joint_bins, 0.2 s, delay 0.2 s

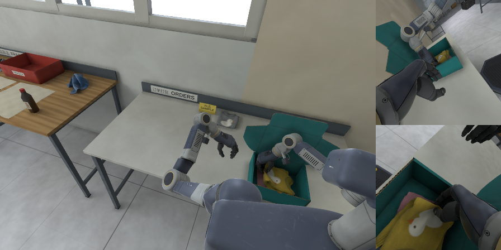R joints 2 73 -74 57 83 -79 -39, 510 61 70, -6 -26 -96, -1 97 -26, 1, tips 15 41 123, 21 56 125, 4 57 125, -13 53 122, -28 55 109. L joints 61 62 -54 80 101 -103 -63, 454 272 171, -3 -19 -98, -13 97 -18, 27, tips 15 -26 125, 21 -68 126, 4 -68 126, -12 -69 122, -28 -70 110. Torso joints 545. Base. Camera -215 272 923, 71 23 -66, 34 -94 4

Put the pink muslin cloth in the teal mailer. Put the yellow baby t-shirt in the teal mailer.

129 128 128 128 128 128 128 0 128 128 128 128 128 128 128 128 128 128 128 128 128 128 128 128 128 128 128 128 128 128 73 128 128 128 128 128 128 128 128 128 128 128 128 128 128 128 128 128 128 128
